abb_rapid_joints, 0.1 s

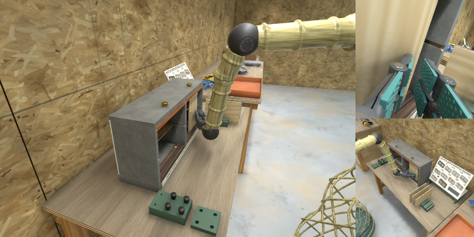R joints 92 -6 -15 86 77 73 -3, 767 -506 124, 34 -94 -1, -94 -34 1, 17. Torso joints 796. Base. Camera 700 655 632, 15 -90 -42, -99 -16 -1
MoveAbsJ [91.6,-6.3,-15.2,85.6,77.0,73.4,-2.6], vmax, fine, tool0;
g_MoveTo 16.6;
Set_torso [796.4];
Set_base [0.0,0.0,0.0];

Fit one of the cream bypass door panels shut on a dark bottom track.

MoveAbsJ [91.8,-7.9,-13.6,84.9,78.7,74.7,-4.2], vmax, fine, tool0;
g_MoveTo 17.4;
Set_base [0.1,0.0,0.0];
